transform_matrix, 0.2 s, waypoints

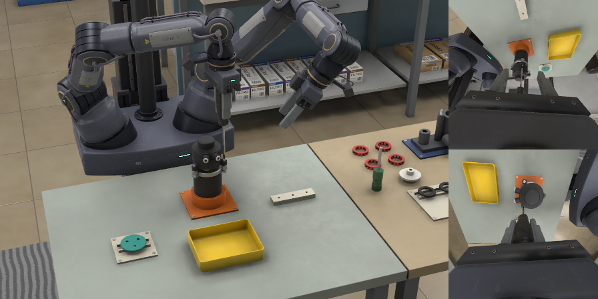R 432 106 285, 0 0 -100, -99 -13 0, 29. L 485 251 269, -20 -54 -82, 94 -34 0, 61. Base. Camera 1968 -352 1146, -82 24 -52, 30 95 -2
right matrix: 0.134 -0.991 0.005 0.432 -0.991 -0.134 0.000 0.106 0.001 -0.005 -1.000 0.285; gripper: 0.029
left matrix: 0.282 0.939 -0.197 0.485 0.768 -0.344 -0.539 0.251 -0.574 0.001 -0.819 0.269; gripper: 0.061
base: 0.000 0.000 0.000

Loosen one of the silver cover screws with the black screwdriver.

right matrix: 0.577 -0.817 0.003 0.432 -0.817 -0.577 0.001 0.106 0.001 -0.003 -1.000 0.281; gripper: 0.019
left matrix: 0.282 0.939 -0.198 0.485 0.768 -0.344 -0.539 0.251 -0.574 0.000 -0.819 0.269
